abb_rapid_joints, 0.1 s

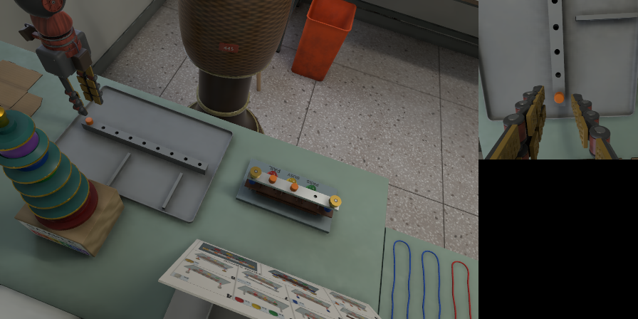R joints 35 28 37 83 1 33 -109, 512 -328 122, 0 1 -100, 96 -28 -1, 34. Torso joints 340. Base. Camera 1016 -1 743, -53 8 -84, -6 99 13
MoveAbsJ [34.6,27.5,36.9,83.0,1.2,32.9,-109.4], vmax, fine, tool0;
g_MoveTo 33.8;
Set_torso [339.8];
Set_base [0.0,0.0,0.0];

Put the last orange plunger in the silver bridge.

MoveAbsJ [36.3,31.2,37.4,80.6,0.2,30.8,-110.2], vmax, fine, tool0;
